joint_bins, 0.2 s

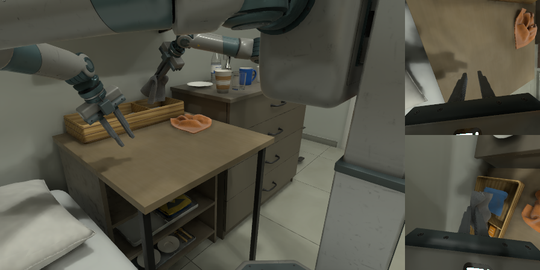R joints 68 28 -66 88 -146 72 -37, 850 -149 975, 72 5 -69, -69 -4 -72, 10. L joints 81 57 -102 110 96 -53 43, 542 224 847, 0 -44 -90, -7 -90 44, 32. Torso joints 715. Base. Camera -176 597 1160, 65 -67 -37, -72 -70 -1

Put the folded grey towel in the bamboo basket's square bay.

130 120 127 105 124 119 126 17 128 128 128 128 128 128 128 64 128 128 128 128
